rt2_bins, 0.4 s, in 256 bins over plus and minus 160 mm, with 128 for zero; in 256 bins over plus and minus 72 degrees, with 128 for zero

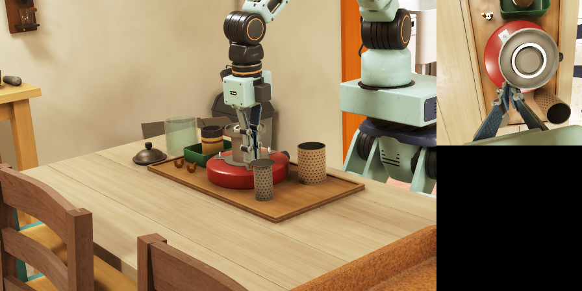R 562 61 82, -3 -4 -100, -98 -17 4, 3. Base. Camera 1494 1187 547, -57 -77 -29, -79 61 -7

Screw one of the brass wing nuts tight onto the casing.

0 128 128 127 126 122 43 255 128 128 128
